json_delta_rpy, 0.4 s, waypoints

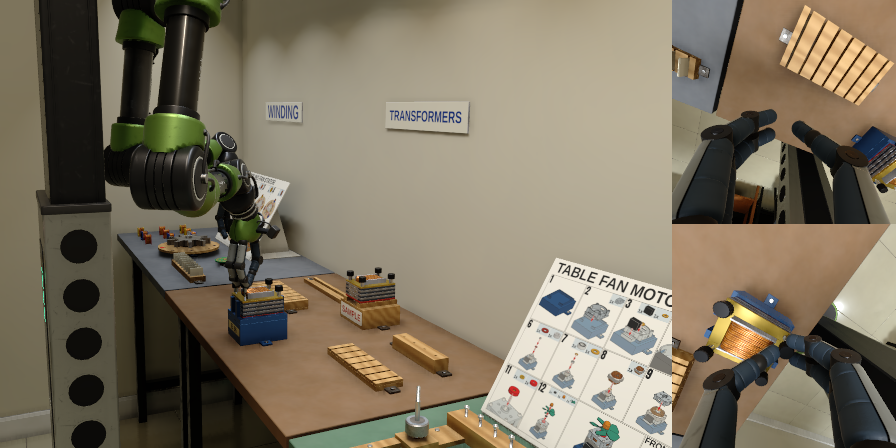R 227 -29 965, -5 -6 -100, -79 -61 7, 7, tips 0 -13 144, 12 11 146, -12 12 146. L 305 320 1001, -5 -1 -100, 35 -94 -1, 17, tips 0 17 146, 12 -16 147, -12 -16 147. Base. Camera -216 -1375 1340, 44 88 -17, 90 -44 2

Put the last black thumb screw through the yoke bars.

{"right": {"position": {"x": -0.1, "y": -0.1, "z": -11.7}, "grip": 0.00, "thumb": {"thumb_x": 0.0, "thumb_y": 9.5, "thumb_z": -4.1}, "index": {"index_x": 0.0, "index_y": -8.7, "index_z": -3.2}, "middle": {"middle_x": 0.0, "middle_y": -8.8, "middle_z": -3.2}}, "left": {"position": {"x": 0.1, "y": 0.0, "z": 0.0}, "grip": 0.14, "thumb": {"thumb_x": 0.0, "thumb_y": 0.3, "thumb_z": 0.1}, "index": {"index_x": 0.0, "index_y": -0.4, "index_z": 0.1}, "middle": {"middle_x": 0.0, "middle_y": -0.4, "middle_z": 0.1}}}
